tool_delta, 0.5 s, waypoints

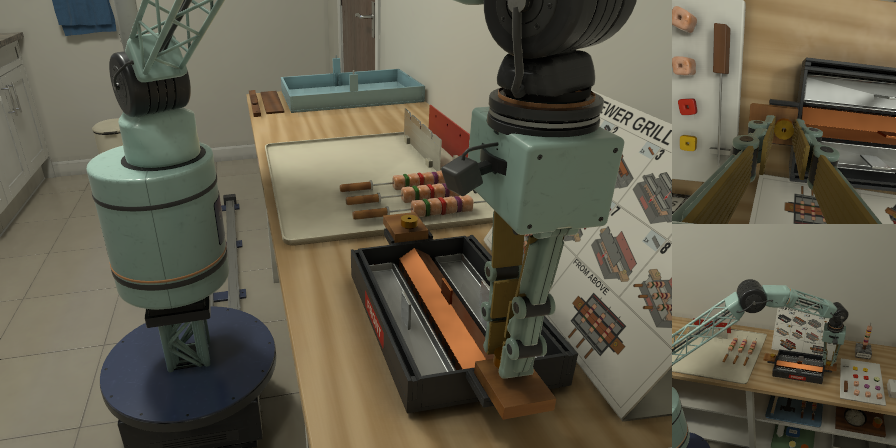R 170 378 454, 0 100 0, -16 0 99, 26. Base. Camera 482, -1 45 89, 100 3 0

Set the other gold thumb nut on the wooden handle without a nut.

R500499499500500592474 B500500500
